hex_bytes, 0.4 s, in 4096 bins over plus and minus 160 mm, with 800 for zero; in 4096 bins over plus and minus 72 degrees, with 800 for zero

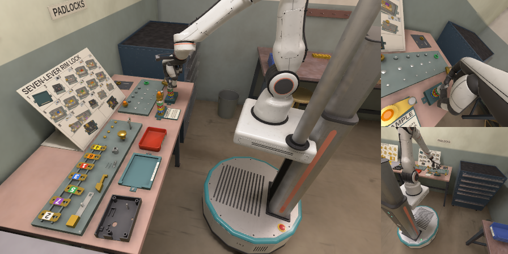R -89 527 953, -1 100 0, -40 0 92, 6, tips 25 48 154, 25 86 156, 9 64 90, -14 60 81, -31 59 73. Base. Camera 1443, 2 65 76, 100 -3 0

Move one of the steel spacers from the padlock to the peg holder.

80180F666800800800FC4800800800800800800800800800800800800800800800800800800
